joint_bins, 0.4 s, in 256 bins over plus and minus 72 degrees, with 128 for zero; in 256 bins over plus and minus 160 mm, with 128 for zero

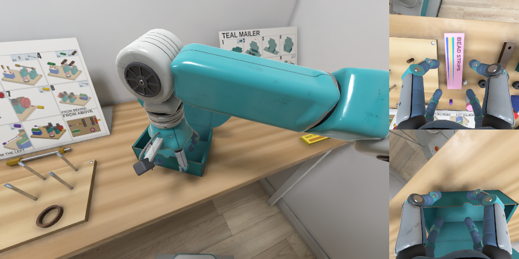R joints 49 1 -63 83 38 -98 50, 362 50 893, 10 -1 -99, 88 47 9, 66, tips 0 -40 124, 40 0 123, 0 40 123, -39 0 123. L joints -35 75 3 120 65 -70 -1, 194 518 895, -1 0 -100, -94 35 1, 75, tips 0 45 123, 44 0 124, 0 -44 123, -44 0 123. Torso joints 569. Base. Head 1 43. Camera 158 1 1168, 73 1 -69, 1 -100 0

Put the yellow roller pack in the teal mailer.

133 144 134 148 141 119 124 139 128 128 128 128 128 128 128 128 128 128 128 128 128 128 128 128 128 128 128 153 128 128 128 128 128 128 128 128 128 128 128 128 128 128 128 128 128 128
